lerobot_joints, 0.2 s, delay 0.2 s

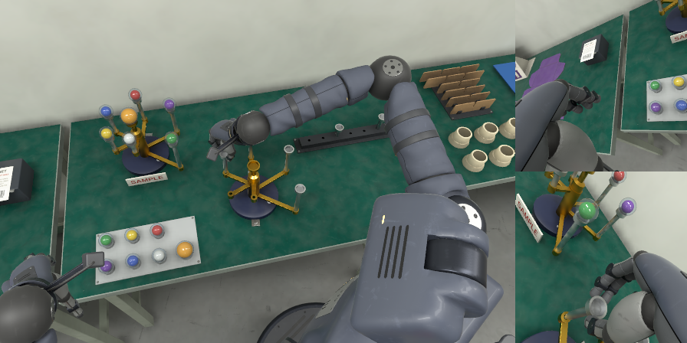R joints 107 30 -108 103 65 -68 81, 586 -84 176, 0 0 -100, 100 -1 0, 20, tips 15 29 124, 24 63 125, 7 64 125, -10 43 56, -22 42 51. L joints 61 73 -24 115 76 -97 31, 474 381 311, 0 0 -100, -100 0 0, 96, tips 15 12 123, 21 -106 124, 4 -106 125, -13 -107 122, -28 -104 102. Torso joints 650. Base. Camera 98 242 1008, 39 -36 -85, -67 -74 1
{"right_j1.pos": 107.1, "right_j2.pos": 30.2, "right_j3.pos": -108.0, "right_j4.pos": 102.7, "right_j5.pos": 65.4, "right_j6.pos": -68.3, "right_j7.pos": 80.6, "right_grip.pos": 21, "right_thumb_x.pos": 15.5, "right_thumb_y.pos": 28.5, "right_thumb_z.pos": 124.1, "right_index_x.pos": 24.0, "right_index_y.pos": 63.3, "right_index_z.pos": 124.7, "right_middle_x.pos": 6.8, "right_middle_y.pos": 64.1, "right_middle_z.pos": 125.2, "right_ring_x.pos": -9.7, "right_ring_y.pos": 43.2, "right_ring_z.pos": 55.6, "right_little_x.pos": -22.0, "right_little_y.pos": 41.7, "right_little_z.pos": 50.6, "left_j1.pos": 60.9, "left_j2.pos": 72.9, "left_j3.pos": -24.2, "left_j4.pos": 114.9, "left_j5.pos": 76.1, "left_j6.pos": -97.0, "left_j7.pos": 31.0, "left_grip.pos": 100, "left_thumb_x.pos": 15.1, "left_thumb_y.pos": 12.0, "left_thumb_z.pos": 123.1, "left_index_x.pos": 21.1, "left_index_y.pos": -105.7, "left_index_z.pos": 124.2, "left_middle_x.pos": 4.0, "left_middle_y.pos": -106.2, "left_middle_z.pos": 125.3, "left_ring_x.pos": -12.5, "left_ring_y.pos": -106.9, "left_ring_z.pos": 121.5, "left_little_x.pos": -28.1, "left_little_y.pos": -104.4, "left_little_z.pos": 102.2, "t1.pos": 649.7, "forward.pos": 0.0, "left.pos": 0.0, "turn_left.pos": 0.0}

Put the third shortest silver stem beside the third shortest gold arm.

{"right_j1.pos": 106.5, "right_j2.pos": 30.2, "right_j3.pos": -108.2, "right_j4.pos": 102.9, "right_j5.pos": 64.6, "right_j6.pos": -68.1, "right_j7.pos": 81.2, "right_grip.pos": 5, "right_thumb_x.pos": 17.4, "right_thumb_y.pos": 47.5, "right_thumb_z.pos": 118.1, "right_index_x.pos": 22.3, "right_index_y.pos": 55.6, "right_index_z.pos": 121.8, "right_middle_x.pos": 6.2, "right_middle_y.pos": 54.2, "right_middle_z.pos": 121.1, "right_ring_x.pos": -9.8, "right_ring_y.pos": 43.5, "right_ring_z.pos": 55.5, "right_little_x.pos": -21.7, "right_little_y.pos": 41.7, "right_little_z.pos": 50.5, "left_j1.pos": 60.8, "left_j2.pos": 73.0, "left_j3.pos": -24.2, "left_j4.pos": 114.9, "left_j5.pos": 76.1, "left_j6.pos": -97.0, "left_j7.pos": 31.0, "left_grip.pos": 100, "left_thumb_x.pos": 15.1, "left_thumb_y.pos": 12.0, "left_thumb_z.pos": 123.1, "left_index_x.pos": 21.1, "left_index_y.pos": -105.7, "left_index_z.pos": 124.2, "left_middle_x.pos": 4.0, "left_middle_y.pos": -106.2, "left_middle_z.pos": 125.3, "left_ring_x.pos": -12.5, "left_ring_y.pos": -106.9, "left_ring_z.pos": 121.5, "left_little_x.pos": -28.1, "left_little_y.pos": -104.4, "left_little_z.pos": 102.2, "t1.pos": 649.7, "forward.pos": 0.0, "left.pos": 0.0, "turn_left.pos": 0.0}
